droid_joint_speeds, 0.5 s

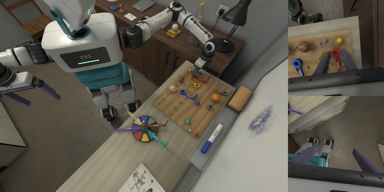R joints 127 61 -88 128 -53 105 -107, 283 -234 275, 0 0 -100, 0 -100 0, 128. L joints 89 124 -98 101 90 -87 13, 138 627 42, -8 -6 -99, -59 81 0, 43. Torso joints 368. Base. Camera 636 200 785, -47 5 -88, 19 98 -5

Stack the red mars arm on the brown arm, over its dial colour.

[0.00, 0.00, 0.00, 0.00, 0.00, 0.00, 0.00, 0.00, 0.00, -0.02, -0.10, -0.03, -0.01, 0.09, 0.00, 0.97, 0.000, 0.000, 0.000, 0.000]
